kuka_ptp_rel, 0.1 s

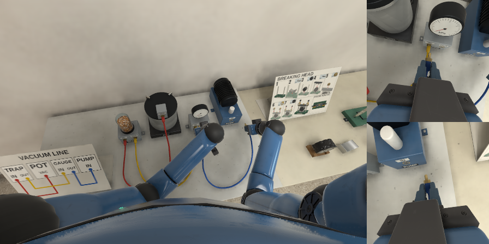R joints 28 4 91 18 -73 -39, 524 -374 88, 47 9 -88, 17 -99 0, 14. L joints -49 15 90 -25 -89 57, 478 -102 161, 49 9 -87, 18 -98 0, 14. Torso joints 838. Base. Camera 99 -3 897, 51 -2 -86, -3 -100 0

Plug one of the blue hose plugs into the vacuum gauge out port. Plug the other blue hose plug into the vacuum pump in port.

R: PTP_REL {A1 -0.01, A2 0.12, A3 -0.23, A4 0.00, A5 0.06, A6 -0.01}
R: GRIP(0.0)
L: PTP_REL {A1 0.02, A2 0.09, A3 -3.22, A4 -0.11, A5 2.79, A6 1.08}
L: GRIP(0.0)
